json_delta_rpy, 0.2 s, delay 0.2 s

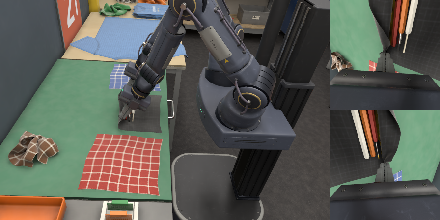R 484 -105 788, 47 0 -88, 88 0 47, 2. L 484 78 787, 47 0 -88, -88 1 -47, 2. Base. Camera 384 875 1443, -6 -79 -61, -100 2 7

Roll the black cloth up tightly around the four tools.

{"right": {"position": {"x": 0.0, "y": -0.3, "z": 0.0}, "rotation": {"roll": 1.3, "pitch": -0.1, "yaw": 0.7}, "grip": 0.00}, "left": {"position": {"x": 0.0, "y": 0.3, "z": 0.0}, "rotation": {"roll": -1.3, "pitch": -0.1, "yaw": -0.8}}}
